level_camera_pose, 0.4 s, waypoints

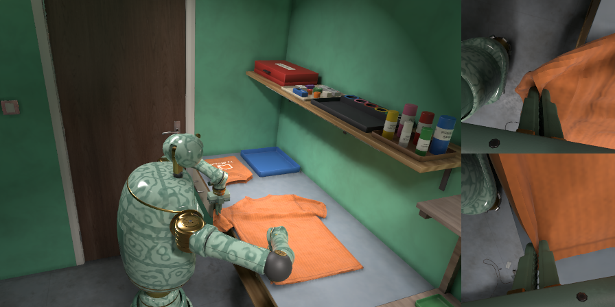R 227 1069 1113, 0 100 0, 94 0 35, 4. L -14 1053 1550, 0 100 0, 94 0 35, 2. Base. Camera 1107, 2 42 91, 100 -5 0
R557767528500600500594500535004 L497763637500600500594500535002 B500500500

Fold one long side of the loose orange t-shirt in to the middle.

R550767526501600500593500536007 L490763635500600500594500535000 B500500501
